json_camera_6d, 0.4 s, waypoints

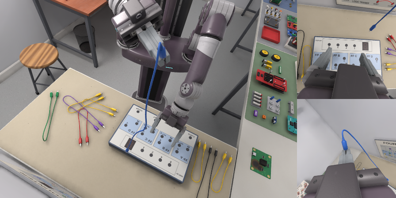R 26 -83 330, 50 83 -25, -85 52 4, 3. L 60 152 684, -42 83 37, -83 -52 22, 90. Base. Camera 806, 12 -55 -83
{"right": {"position": [0.026, -0.083, 0.330], "rotation": [-0.160, -0.198, -0.967, -0.854, 0.519, 0.035], "gripper": 0.003}, "left": {"position": [0.060, 0.152, 0.684], "rotation": [-0.370, 0.217, -0.903, -0.829, -0.517, 0.216], "gripper": 0.090}, "base": [0.000, 0.000, 0.000]}

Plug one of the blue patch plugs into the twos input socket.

{"right": {"position": [0.069, -0.075, 0.331], "rotation": [-0.160, -0.199, -0.967, -0.853, 0.520, 0.035], "gripper": 0.000}, "left": {"position": [0.060, 0.152, 0.684], "rotation": [-0.371, 0.223, -0.902, -0.828, -0.519, 0.212], "gripper": 0.090}, "base": [0.000, 0.000, 0.000]}
